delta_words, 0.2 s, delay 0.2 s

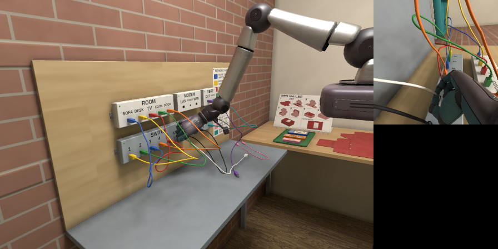R -43 294 907, -58 67 46, -62 0 -79, 0, tips 19 38 102, 20 50 104, 7 45 62, -10 43 56, -22 42 51. Base. Camera 1278, -1 24 97, 100 4 0

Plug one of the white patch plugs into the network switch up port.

R left 13 up 4 away 12 tipaway 0 open 1t501515495i503486494m500500500r500500500l500500500 B500500500
